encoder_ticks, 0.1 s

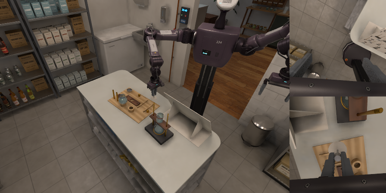R joints 99 55 -113 98 -73 2 64, 483 -301 276, 1 -1 -100, 93 -37 1, 13. L joints -23 139 22 90 -78 44 115, 482 394 535, 0 0 -100, 0 -100 0, 110. Torso joints 919. Base. Camera 1386 108 1087, -67 -37 -65, -48 88 0
3176,2678,757,3162,1213,2075,2773,13,1785,3634,2297,3074,1157,2550,3356,110,919,0,0,2048

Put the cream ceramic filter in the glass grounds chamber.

3240,2587,720,3130,1214,2139,2828,6,1785,3632,2297,3075,1158,2549,3356,110,920,0,0,2048
